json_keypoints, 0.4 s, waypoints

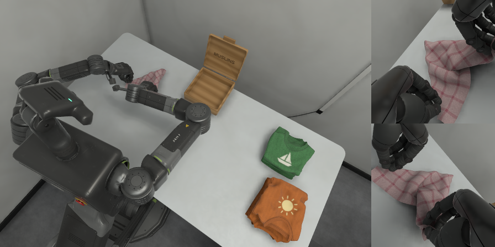R 484 50 45, 0 -1 -100, 98 19 0, 0, tips 17 44 122, 25 56 126, 3 56 125, -13 51 122, -27 53 109. L 522 189 43, 0 0 -100, -88 48 1, 0, tips 15 -44 124, 21 -54 126, 4 -52 125, -13 -51 121, -28 -53 109. Base. Camera 26 -410 1072, 36 19 -91, 44 -90 -1
{"right": {"points": [483.9, 50.7, 165.1, 473.7, 48.1, 45.1, 493.4, 51.9, 45.0], "thumb": [16.8, 43.7, 122.0], "index": [25.4, 55.8, 125.7], "middle": [3.1, 55.8, 124.8], "ring": [-12.6, 50.6, 121.6], "little": [-27.2, 52.6, 109.4]}, "left": {"points": [522.8, 188.5, 163.0, 513.4, 193.9, 43.1, 531.0, 184.3, 42.9], "thumb": [14.6, -44.0, 123.8], "index": [20.9, -53.9, 125.7], "middle": [3.9, -52.0, 125.2], "ring": [-12.5, -50.7, 121.3], "little": [-27.7, -53.1, 109.3]}, "base": [0.0, 0.0, 0.000]}

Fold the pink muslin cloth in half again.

{"right": {"points": [484.0, 50.7, 164.7, 473.8, 48.1, 44.7, 493.5, 51.9, 44.6], "thumb": [18.8, 68.5, 109.0], "index": [20.3, 38.7, 118.4], "middle": [4.0, 47.5, 121.0], "ring": [-12.6, 51.4, 121.6], "little": [-27.3, 53.4, 109.4]}, "left": {"points": [525.6, 190.8, 161.5, 511.5, 194.0, 41.6, 534.7, 180.4, 41.5], "thumb": [14.6, -34.1, 123.9], "index": [21.0, -59.3, 125.3], "middle": [3.9, -58.9, 125.5], "ring": [-12.5, -60.1, 121.8], "little": [-27.9, -61.5, 109.3]}, "base": [-0.1, 0.0, 0.000]}
